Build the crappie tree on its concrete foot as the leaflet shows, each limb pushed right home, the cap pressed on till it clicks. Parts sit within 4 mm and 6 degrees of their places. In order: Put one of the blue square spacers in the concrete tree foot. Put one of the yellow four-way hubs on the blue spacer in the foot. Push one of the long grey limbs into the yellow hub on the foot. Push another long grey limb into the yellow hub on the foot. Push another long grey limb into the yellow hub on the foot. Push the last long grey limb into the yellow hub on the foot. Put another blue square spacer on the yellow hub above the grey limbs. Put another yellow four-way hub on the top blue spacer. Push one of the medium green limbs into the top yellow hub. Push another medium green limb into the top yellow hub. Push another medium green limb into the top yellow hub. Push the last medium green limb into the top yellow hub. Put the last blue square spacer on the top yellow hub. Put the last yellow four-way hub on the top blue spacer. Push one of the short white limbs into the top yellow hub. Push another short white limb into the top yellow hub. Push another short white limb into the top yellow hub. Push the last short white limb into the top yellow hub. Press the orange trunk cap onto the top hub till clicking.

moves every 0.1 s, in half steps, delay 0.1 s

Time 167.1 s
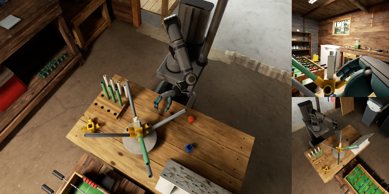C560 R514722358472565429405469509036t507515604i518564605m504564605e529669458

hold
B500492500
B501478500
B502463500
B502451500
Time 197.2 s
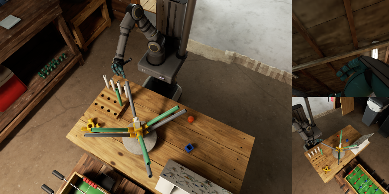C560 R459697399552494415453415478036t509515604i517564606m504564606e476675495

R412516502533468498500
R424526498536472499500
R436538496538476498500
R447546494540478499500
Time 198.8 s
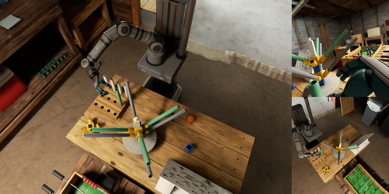C560 R434741402582548469475482405036t509515604i517564606m504564606e458692482

R537568501522500504500
R543546495e506492499
R544534490e504494503
R542526489
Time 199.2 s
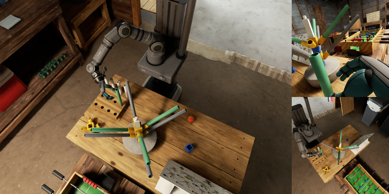C560 R441757403582554479475500403036t509515604i517564606m504564606e459691479

R528516492
R514508497
hold
hold
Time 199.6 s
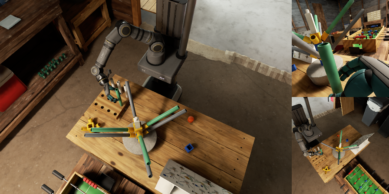C560 R447760401582554479476500403036t509515604i517564606m504564606e459691479

hold
Rt502514500i501490500m500490500
Rt501515501i501489500m499491501
Rt501515500i501489499m499491500
Rt501509500i500488498m500489499
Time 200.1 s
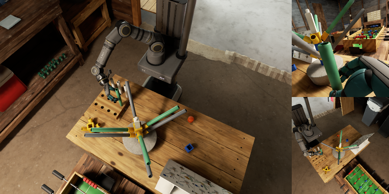C560 R447761401582554479476500403021t510524605i518557606m503558606e459691479

Rt502513497i499487497m501489498
Rt503519495i499486496m501489498
Rt503523494i499485494m501487496
Rt503525493m500487495
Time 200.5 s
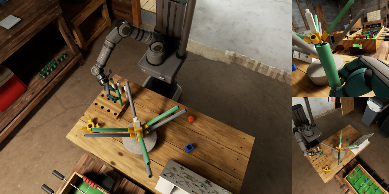C560 R447760401582554479476500403015t510524606i518552606m503553607e459691479

hold
hold
hold
hold
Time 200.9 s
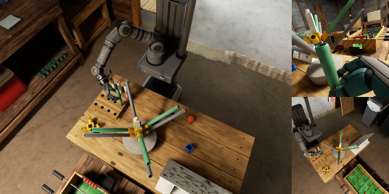C560 R447760401582554479476500403015t510523607i519551605m503551607e459691479

hold
hold
R501500497
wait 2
R500500500
hold
R500498500
R500482500
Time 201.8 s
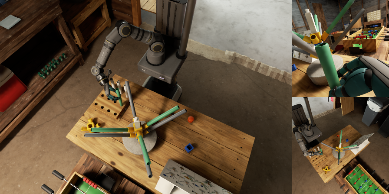C560 R447760401582554479476500403015t511523607i519551605m502551607e459691479

R500464500
R500448500
R500442500
R500446500
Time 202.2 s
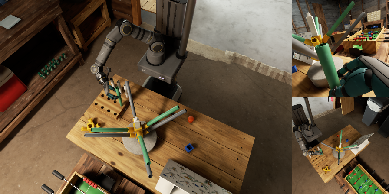C560 R447755401581554479476500403015t511523607i519551605m502551607e461688479

R500454500
R500472500
hold
hold
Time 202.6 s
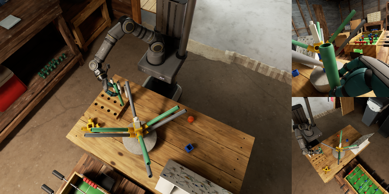C560 R447747401581554479476500403014t511523607i519550605m502551607e465684480

hold
R496488493490500498500
R494474485480500497500
R496456480470502495500e488510516
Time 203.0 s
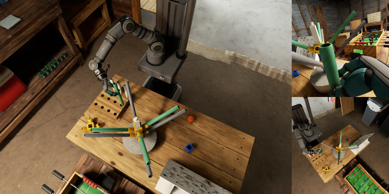C560 R447746401582554479476499403014t511523607i519550605m502551607e465684480

R499444478465502494500
R508434477460504492500
R517428477460504492500
R525426480459506490500
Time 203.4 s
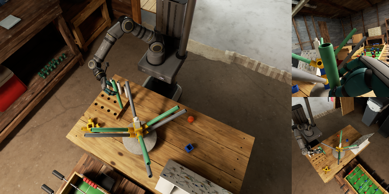C560 R447737397583546468474480406014t511523607i519550605m502551607e463685483

R534428479459506490500
R543430479458506489500
R551436477459506488500
R560444477461504487500
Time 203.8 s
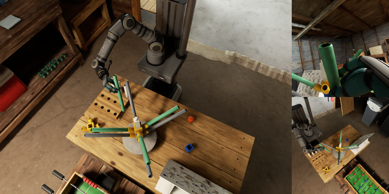C560 R452723392583531455469458415014t511523607i519550605m502551607e465683485

R563456478463504486500e497500506
R561470479468502487500e490506503
R552482483475500488500
R533492489
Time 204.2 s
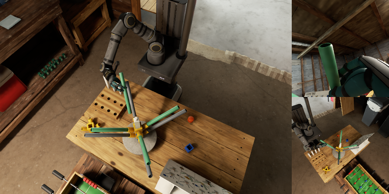C560 R463714388584513447464442427014t511523607i519550605m502551607e466682486

hold
hold
hold
R502506492
